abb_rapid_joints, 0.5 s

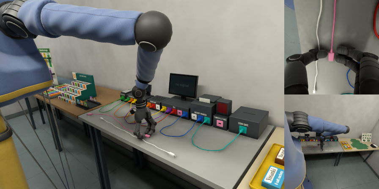R joints 42 80 -81 119 -62 -28 129, 419 -537 2, -1 -8 -100, 99 -10 0, 22, tips 0 -23 158, 15 22 159, -15 22 160. Torso joints 883. Base. Camera -368 -1119 570, 77 56 -31, 57 -82 -9
MoveAbsJ [42.1,79.8,-80.9,119.3,-62.0,-28.5,129.3], vmax, fine, tool0;
g_MoveTo 21.6;
Set_thumb [0.0,-22.5,158.4];
Set_index [15.2,21.7,158.9];
Set_middle [-15.2,21.5,159.6];
Set_torso [882.7];
Set_base [0.0,0.0,0.0];

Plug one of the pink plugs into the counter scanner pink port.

MoveAbsJ [42.0,79.7,-80.9,119.2,-62.2,-28.6,129.4], vmax, fine, tool0;
g_MoveTo 11.1;
Set_thumb [0.0,-19.2,158.5];
Set_index [15.2,14.3,159.9];
Set_middle [-15.2,16.7,159.7];
Set_base [-0.1,0.0,0.0];
